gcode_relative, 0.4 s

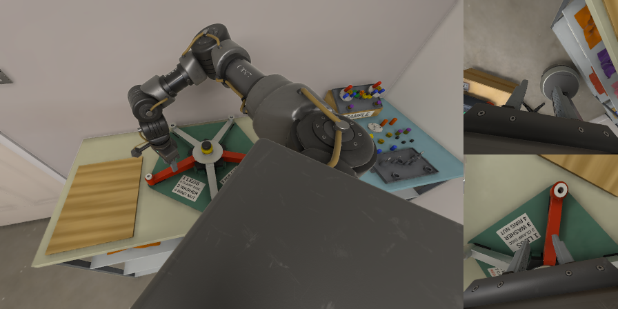R 517 -275 121, 1 2 -100, 99 -17 1, 45. L 399 310 204, 0 0 -100, -12 -99 0, 51. Base. Head -57 52. Camera 91 -64 708, 33 -52 -79, -84 -54 0

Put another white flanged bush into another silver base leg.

T1 G91 G1 X-82.3 Y-78.1 Z-0.4 A1.9 B-0.4 C-15.2 S45.0
